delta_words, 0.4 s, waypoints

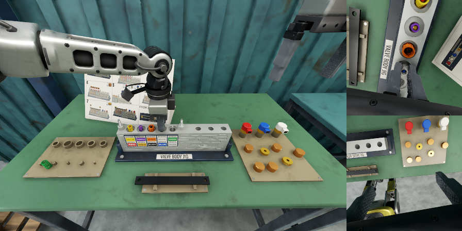R 263 107 263, 0 100 0, 99 0 14, 110. L -40 315 325, 0 100 1, -1 -1 100, 12. Base. Head -8 40. Camera 440, 0 64 77, 100 0 0

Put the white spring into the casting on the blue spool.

R right 0 L down 3 tipaway 0 open 14 B499500500
